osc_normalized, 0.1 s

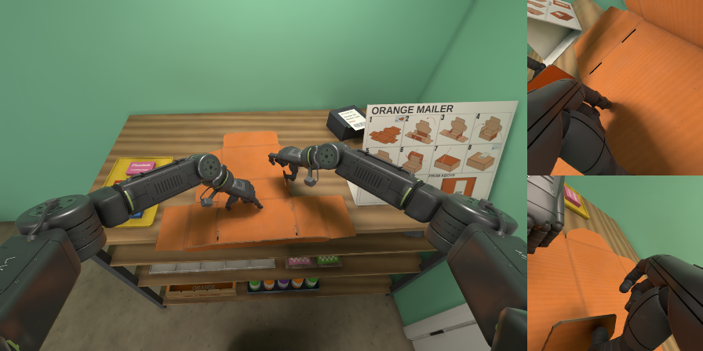R 628 -82 68, 19 23 -95, 60 74 30, 31, tips 18 10 91, 13 70 92, 6 37 62, -8 34 56, -17 33 50. L 535 34 11, 0 2 -100, -4 100 2, 59, tips 12 8 102, 13 -90 103, 5 -37 62, -9 -33 56, -17 -32 50. Base. Head -3 49. Camera 129 -4 631, 65 -3 -76, -5 -100 0

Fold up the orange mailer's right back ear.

[0.009, 0.055, -0.053, -0.044, 0.035, -0.006, 0.24, 0.006, -0.005, 0.001, 0.000, 0.000, 0.000, 0.000, 0.000, 0.000, 0.000, 0.000, 0.000, 0.000, 0.000, 0.000, 0.000, 0.000, 0.000, 0.000, 0.000, 0.000, -0.44, 0.007, 0.003, 0.005, -0.005, -0.006, -0.002, 0.000, 0.000, 0.000, 0.000, 0.000, 0.000, 0.000, 0.000, 0.000, 0.000, 0.000, 0.000, 0.000, 0.000]
